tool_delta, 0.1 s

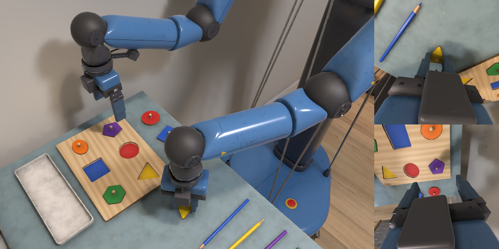R -205 591 580, 0 100 0, -66 0 75, 94. L -4 676 340, 0 100 0, -99 0 15, 32. Camera 1477, 0 76 65, 100 0 0

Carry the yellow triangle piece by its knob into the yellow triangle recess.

R500500500 L499500500500501500468
